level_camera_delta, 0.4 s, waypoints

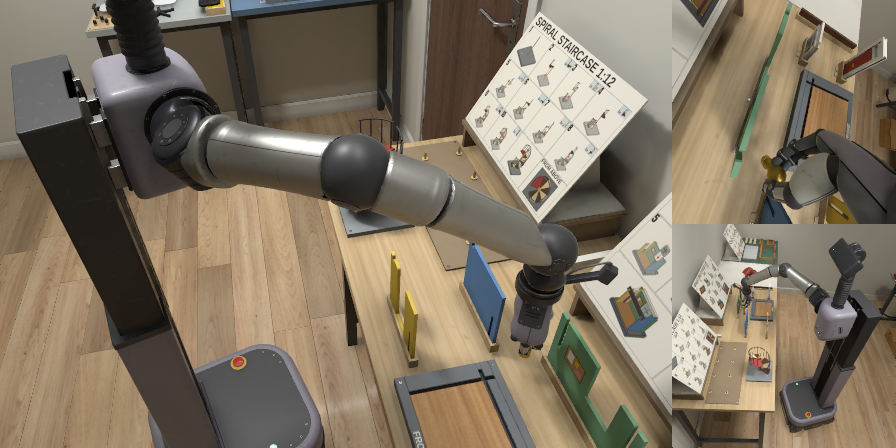R 280 738 549, 22 81 54, -33 58 -74, 18, tips 13 23 105, 20 51 106, 5 54 105, -9 35 48. Base. Camera 856, -3 67 74, 100 5 0

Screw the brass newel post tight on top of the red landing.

R484378600506455499485t501511497i499492497m500495499r500500500 B500500500
